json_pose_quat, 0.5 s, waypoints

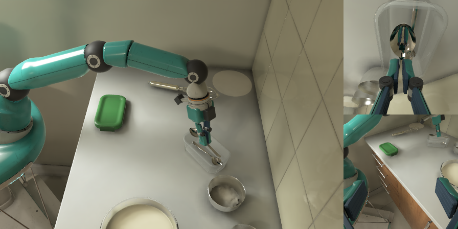R 464 -81 309, -20 93 -31, 98 21 0, 96. L 607 548 93, 35 -2 -94, 4 100 -1, 5. Camera 1031 -66 956, -48 51 -72, 68 73 6
{"right": {"position": [0.464, -0.081, 0.309], "rotation": [0.456, -0.509, -0.630, -0.370], "gripper": 0.096}, "left": {"position": [0.607, 0.548, 0.093], "rotation": [0.178, 0.019, 0.984, -0.008], "gripper": 0.005}}

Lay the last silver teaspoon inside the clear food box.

{"right": {"rotation": [0.456, -0.508, -0.630, -0.370]}, "left": {"position": [0.611, 0.547, 0.093], "rotation": [0.181, 0.018, 0.983, -0.006], "gripper": 0.000}}
